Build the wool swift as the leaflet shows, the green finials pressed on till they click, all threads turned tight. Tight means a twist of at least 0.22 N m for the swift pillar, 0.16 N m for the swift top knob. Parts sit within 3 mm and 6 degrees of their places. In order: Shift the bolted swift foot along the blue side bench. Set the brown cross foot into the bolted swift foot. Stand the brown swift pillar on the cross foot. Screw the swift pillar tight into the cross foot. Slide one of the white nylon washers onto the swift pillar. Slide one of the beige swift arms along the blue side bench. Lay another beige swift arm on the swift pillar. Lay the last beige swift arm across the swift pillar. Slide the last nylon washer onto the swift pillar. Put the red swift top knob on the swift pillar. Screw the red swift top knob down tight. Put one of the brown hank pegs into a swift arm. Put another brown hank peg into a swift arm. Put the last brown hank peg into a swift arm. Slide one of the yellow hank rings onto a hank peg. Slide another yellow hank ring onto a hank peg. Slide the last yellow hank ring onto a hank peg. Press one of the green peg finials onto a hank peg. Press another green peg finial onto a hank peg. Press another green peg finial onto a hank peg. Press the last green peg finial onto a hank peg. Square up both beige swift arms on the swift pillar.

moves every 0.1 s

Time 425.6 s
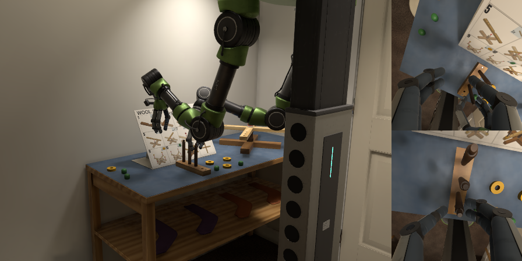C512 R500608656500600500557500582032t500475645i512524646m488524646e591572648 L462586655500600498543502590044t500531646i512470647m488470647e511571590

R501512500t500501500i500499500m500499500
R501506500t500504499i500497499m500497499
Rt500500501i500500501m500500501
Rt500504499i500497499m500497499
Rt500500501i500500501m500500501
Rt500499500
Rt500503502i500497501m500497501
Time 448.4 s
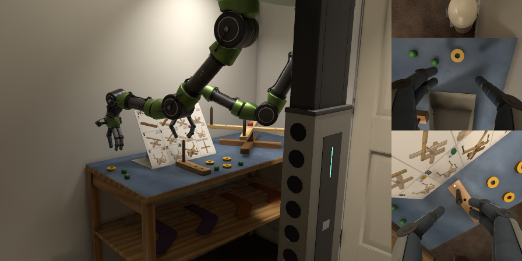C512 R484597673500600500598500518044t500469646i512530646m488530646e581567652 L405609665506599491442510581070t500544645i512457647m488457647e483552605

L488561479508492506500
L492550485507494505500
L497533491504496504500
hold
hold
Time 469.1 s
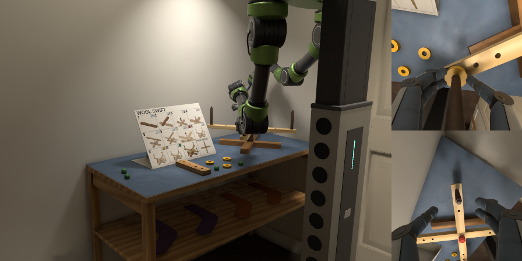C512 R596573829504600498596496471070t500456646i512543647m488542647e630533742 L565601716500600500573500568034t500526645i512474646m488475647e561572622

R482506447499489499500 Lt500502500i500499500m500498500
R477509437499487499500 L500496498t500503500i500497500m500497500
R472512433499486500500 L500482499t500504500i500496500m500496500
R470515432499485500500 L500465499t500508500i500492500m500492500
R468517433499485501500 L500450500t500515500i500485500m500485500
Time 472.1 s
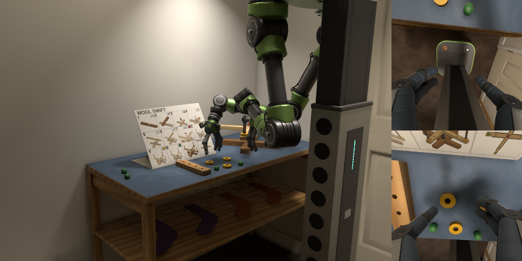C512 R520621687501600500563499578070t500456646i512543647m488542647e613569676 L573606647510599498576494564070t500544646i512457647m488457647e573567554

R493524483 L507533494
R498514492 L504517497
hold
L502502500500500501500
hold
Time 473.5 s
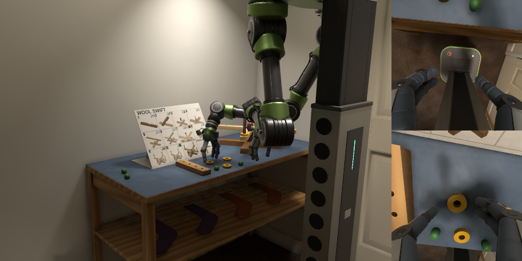C512 R518628683500600500557500582070t500456646i512543647m488542647e611568675 L574614646500600499576500564070t500544646i512457647m488457647e567565549

R501500501
hold
hold
hold
R501505499t500502500i500498500m500497500
R500511499500500501500t500505500i500495500m500495500
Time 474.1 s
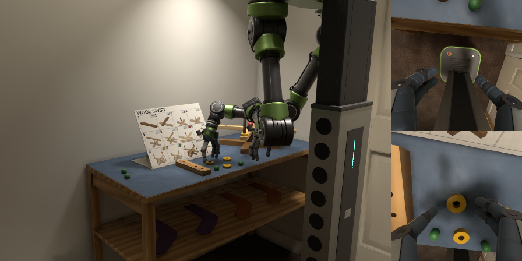C512 R518628684500600500557500582070t500456646i512543647m488542647e611568675 L575614646500600499576500564070t500544646i512457647m488457647e567565549

R500514498
R500512499t500505500i500495500m500495500
R501508499t500505500i500495500m500495500
Rt500505500i500495500m500495500
R501501500t500505500i500495500m500495500
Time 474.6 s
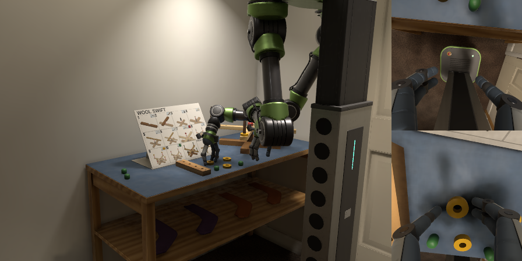C512 R518632683500600500557500582056t500463646i512536647m488536647e611568675 L575614646500600499576500564070t500544646i512457647m488457647e567565549

Rt500505500i500495500m500495500
Rt500505500i500495500m500495500
Rt500505500i500495500m500495500
Rt500505500i500494500m500495500
Rt500505500i500494500m500495500
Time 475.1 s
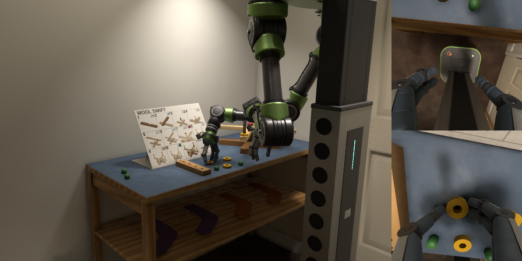C512 R518633683500600500557500582042t500470646i512529647m488529647e611568675 L575614646500600499576500564070t500544646i512457647m488457647e567565549

Rt500505500i500494500m500495500
Rt500501500i500499500m500495500
Rt500503499i500497499m500498499
Rt500507497i500494498m500496498
R501497500t500512497i500492498m500494498 L499500502
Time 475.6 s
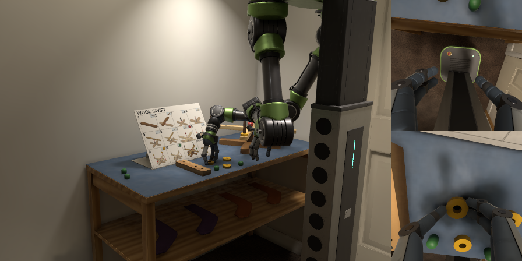C512 R518633683500600500557500582035t500473645i512525647m488525646e611568675 L575614646500600499576500564070t500544646i512457647m488457647e567565549

R502484502500501500500t500511497i500492498m500493498 L492501513
R502469506500504500500 L483502526
R504454516499510500500 L473503540501499500500
R506445528499517499500t500509498 L466504549
R509443540499521499500 L462505553
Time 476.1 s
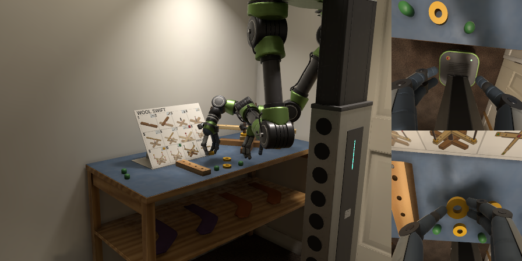C512 R519619689500600499566501575035t500474645i512525647m488525646e612568676 L566616658500600500576500565070t500544646i512457647m488457647e570570561

R511444548500522499500 L460505555501500500500
R512447553500522499500 L460506556
R512449555500521499500 L460506556
R512452558500521499500 L460507556501500500500
R512453559500520499500 L461509556
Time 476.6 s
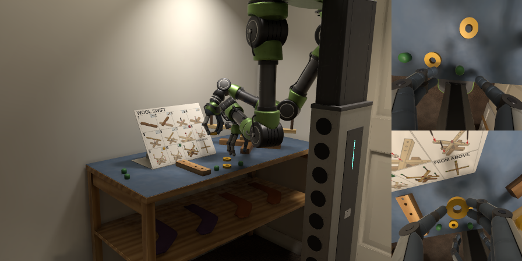C512 R523599710501600499585500553035t500474645i512525647m488525646e612567682 L551618680501600501576499565070t500544646i512457647m488457647e567576586

R511455561500520499500 L465514555501500499500
R511456562500520499500 L471518552
R509457563500520499500 L480522543500501500500
R508459564500520500500 L488522533499500502500
R506462565500521500500 L495516520
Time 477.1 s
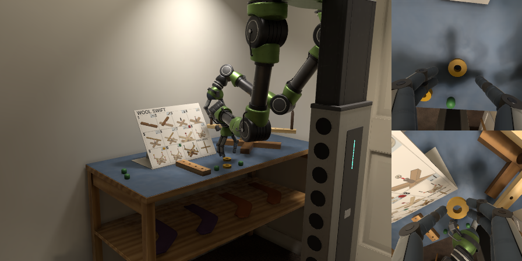C512 R526584732501600498595500531035t500474645i512525647m488525646e608562693 L542625697502600500576499565070t500544646i512457647m488457647e559575605

R503465566500521500500
R499469565501522498500
R495474563501523497500
R492477563503523496500
R491478564505522497500
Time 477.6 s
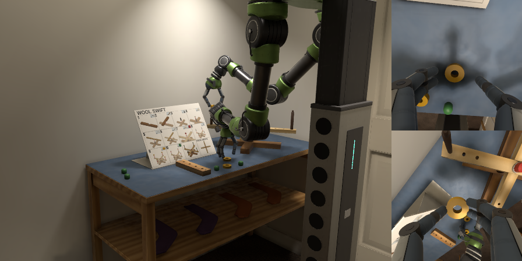C512 R526572760503600498600497498035t500474645i512525647m488525646e601552706 L541628700500600500576500565070t500544646i512457647m488457647e559575608

R490478562505522499500
R491478558503524501500
R491484549502524503500
R493493540501524504500
R495506527501521503500
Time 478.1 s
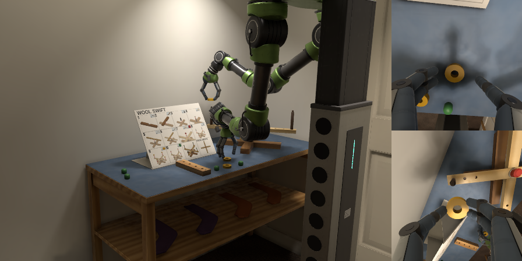C512 R523566779502600500595498470035t500474645i512525647m488525646e596540717 L541628700500600500576500565070t500544646i512457647m488457647e559575608

R497515517501517503500
R499515508501511502500
R500510503
hold
hold
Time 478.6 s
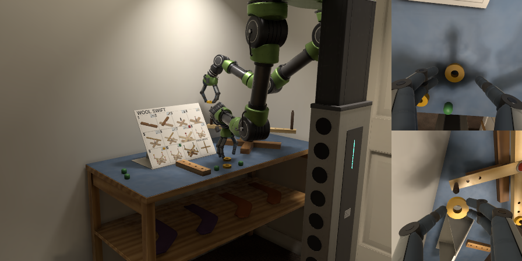C512 R522570784500600500590500456035t500474645i512525647m488525646e596540717 L541628700500600500576500565070t500544646i512457647m488457647e559575608

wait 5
R501499498 L500500499
hold
hold
L500499499
hold
hold
L500506498t500495500i500505500m500505500
L499512497
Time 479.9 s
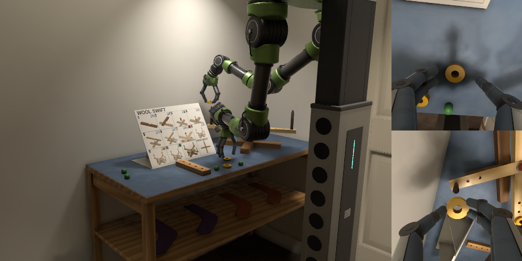C512 R522571784500600500590500456035t500474645i512525647m488525646e596540717 L541628700500600500576500565070t500544646i512457647m488457647e559575608

L499515496i500505500m500505500
L499512497t500495500i500505500m500505500
L500508498t500495500i500505500m500505500
Lt500495500i500505500m500505500
Lt500495500i500505500m500505500
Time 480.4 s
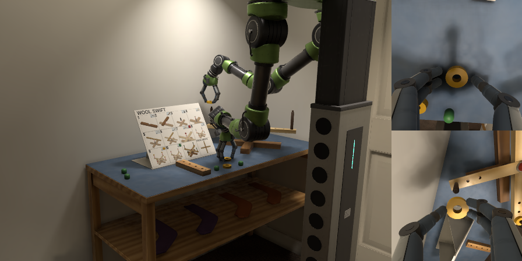C512 R522570784500600500590500456035t500474645i512525647m488525646e596540717 L541632699500600500576500565053t500536646i512466647m488465647e559575607

Lt500495500i500505500m500505500
Lt500495500i500505500m500505500
Lt500494500i500505500m500506500
Lt500494500i500505500m500506500
Lt500494500i500505500m500506500
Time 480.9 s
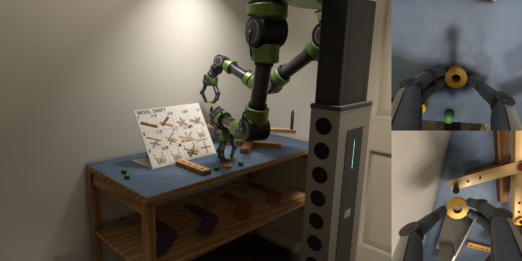C512 R522570784500600500590500456035t500474645i512525647m488525646e596540717 L541633699500600500576500565040t500529646i512472647m488472647e559575607

Lt500497500i500505500m500506500
Lt500497499i500502499m500502499
Lt500493497i500505498m500504498
Lt500489497i500507498m500507498
L501498500t500489497m500508498
Ri500491497 L501489499i500508498
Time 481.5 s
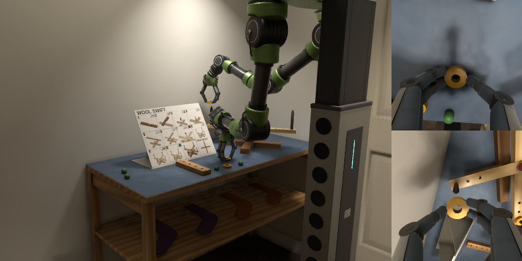C512 R522571784500600500590500456035t500474645i512525647m488525646e596540717 L541633699500600500576500565035t500525645i512474647m488474647e559575607

L501480499
L500480499
hold
hold
hold
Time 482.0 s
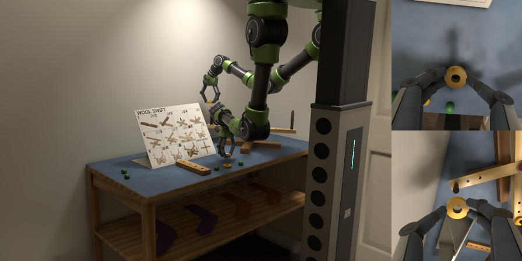C512 R522570784500600500590500456035t500474645i512525646m488525646e596540717 L541627699500600500576500565034t500525645i512474647m488474647e559575607

hold
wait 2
R503502504
R505506510
R507509515
R508510515
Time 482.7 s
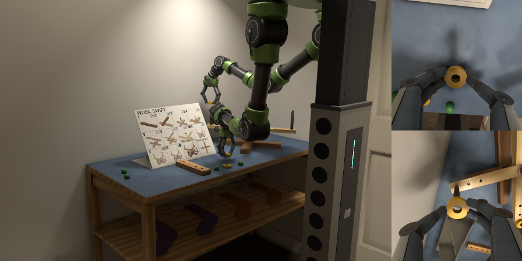C512 R523572786500600500590500456035t500474645i512525646m488525646e597540718 L541627699500600500576500565034t500525645i512474647m488474647e559575607

R506510511
R504511506
R502513501 L501499499
R502515499
R501517499
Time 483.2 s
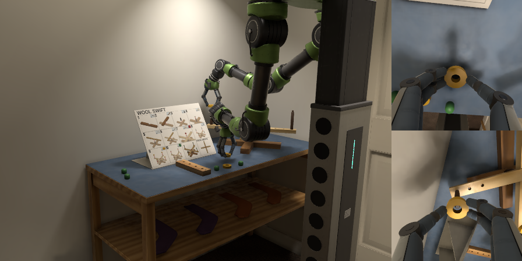C512 R524578789500600500590500456035t500474645i512525646m488525646e598540719 L541627699500600500576500565034t500525645i512474647m488474647e559575607

R501519499
R501525499
R501533499
R501540499
R501543499
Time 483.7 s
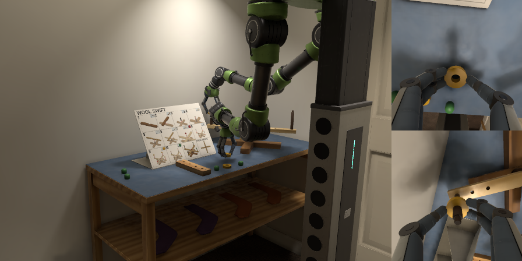C512 R524588789500600500590500456035t500474645i512525646m488525646e599542718 L541627699500600500576500565034t500525645i512474647m488474647e559575607

R501542499
R501537499
R501525498
R501513498
hold
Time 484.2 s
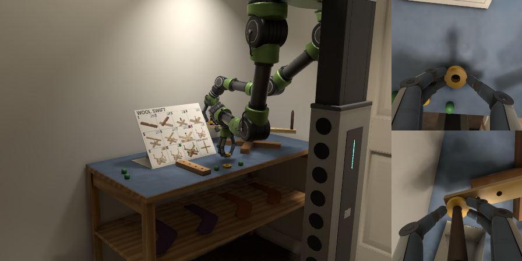C512 R524601789500600500590500456035t500474645i512525646m488525646e599543717 L541627699500600500576500565034t500525645i512474647m488474647e559575607

hold
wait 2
R501499499500499500500t500505499i500496499m500496499
R501498499t500500501i500499500m500499500
Rt500498500i500501500m500502500
R500496499500501500500t500497500i500503500m500503500
